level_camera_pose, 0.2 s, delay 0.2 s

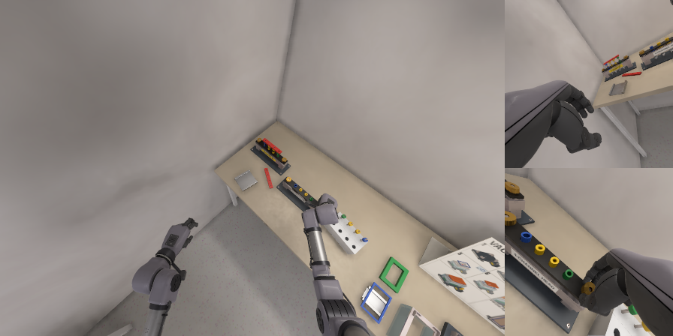R 344 863 241, -1 100 0, 61 1 79, 19, tips 16 33 123, 22 65 125, 5 68 125, -11 40 59, -27 38 55. L -256 759 99, 9 94 33, -24 34 -91, 38, tips 15 -20 125, 23 -73 125, 5 -73 125, -11 -40 66, -27 -37 59. Base. Head 0 62. Camera 968, 0 88 47, 100 0 0
R586716310499600500561501579019t500500500i500500500m500500500r500500500l500500500 L436690275509594533476534409038t500500500i500500500m500500500r500500500l500500500 B500500500 E500500

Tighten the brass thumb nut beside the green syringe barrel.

R587716310500600500600500498004t501515494i499490497m500491496r500501498l500501497 Lm500499500
